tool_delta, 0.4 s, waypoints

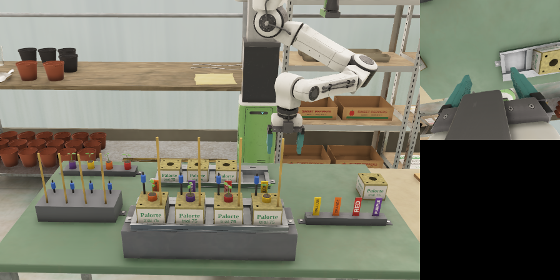R 251 592 1237, -1 100 0, -100 -1 2, 90. Base. Camera 738, 0 41 91, 100 0 0

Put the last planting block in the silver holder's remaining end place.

R523352503501500500500 B500500500
